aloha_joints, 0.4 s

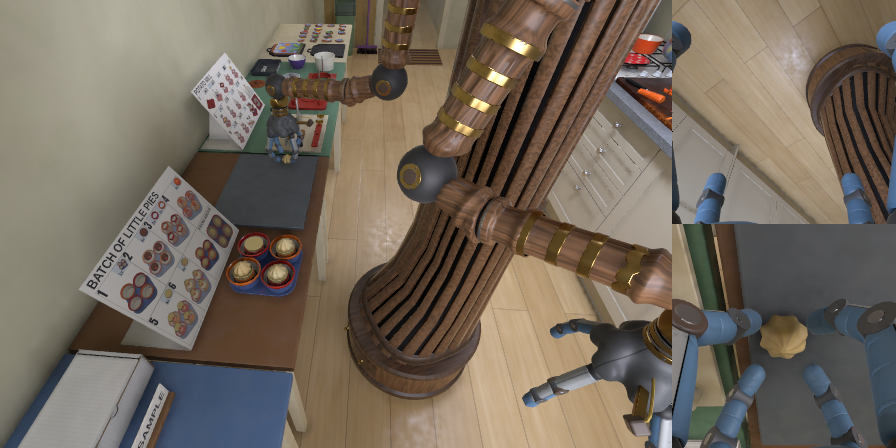R joints 21 -2 24 86 1 -84 -65, 381 -553 48, 0 0 -100, 94 34 0, 63, tips 0 -41 179, 41 0 179, 0 41 179, -41 0 179. L joints -23 26 128 120 -20 -103 53, 110 589 223, 0 0 -100, 97 -25 0, 195, tips 0 110 179, 110 0 179, 0 -110 179, -110 0 179. Torso joints 707. Base. Camera 580 623 841, -23 -66 -72, -94 34 -1
[-0.402, 0.451, 2.231, 2.101, -0.357, -1.799, 0.923, 1.00, 0.000, 0.110, 0.179, 0.110, 0.000, 0.179, 0.000, -0.110, 0.179, -0.110, 0.000, 0.179, 0.368, -0.036, 0.419, 1.496, 0.013, -1.464, -1.133, 0.32, 0.000, -0.041, 0.179, 0.041, 0.000, 0.179, 0.000, 0.041, 0.179, -0.041, 0.000, 0.179, 0.707, 0.000, 0.000, 0.000]

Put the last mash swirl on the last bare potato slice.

[-0.403, 0.452, 2.232, 2.102, -0.357, -1.798, 0.923, 1.00, 0.000, 0.110, 0.179, 0.110, 0.000, 0.179, 0.000, -0.110, 0.179, -0.110, 0.000, 0.179, 0.370, -0.026, 0.421, 1.443, 0.009, -1.417, -1.136, 0.32, 0.000, -0.041, 0.179, 0.041, 0.000, 0.179, 0.000, 0.041, 0.179, -0.041, 0.000, 0.179, 0.707, 0.000, 0.000, 0.000]
